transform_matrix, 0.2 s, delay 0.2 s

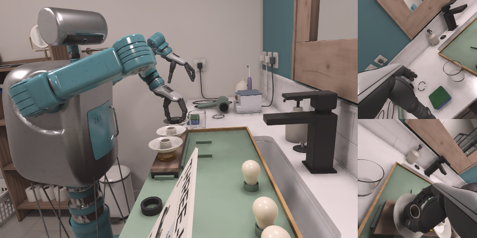R 426 53 111, 0 0 -100, 90 -43 0, 42, tips 15 17 124, 24 74 125, 7 75 125. L 428 333 227, 0 0 -100, -100 0 0, 96, tips 15 12 123, 21 -106 124, 4 -106 125. Base. Camera 567 -836 368, -14 95 -28, 99 11 -9
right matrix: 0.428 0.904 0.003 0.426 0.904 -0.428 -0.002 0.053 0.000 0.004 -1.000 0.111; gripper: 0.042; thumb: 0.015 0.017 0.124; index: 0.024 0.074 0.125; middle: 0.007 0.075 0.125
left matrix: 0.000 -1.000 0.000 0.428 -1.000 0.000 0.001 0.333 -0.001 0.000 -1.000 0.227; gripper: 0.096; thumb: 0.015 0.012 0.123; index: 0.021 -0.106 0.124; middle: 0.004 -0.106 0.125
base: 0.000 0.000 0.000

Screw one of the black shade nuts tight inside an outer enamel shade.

right matrix: 0.969 0.248 0.000 0.426 0.248 -0.969 -0.004 0.053 -0.001 0.004 -1.000 0.110; gripper: 0.027; thumb: 0.018 0.040 0.119; index: 0.022 0.062 0.122; middle: 0.007 0.063 0.121
left matrix: 0.000 -1.000 0.000 0.428 -1.000 0.000 0.000 0.333 0.000 0.000 -1.000 0.227
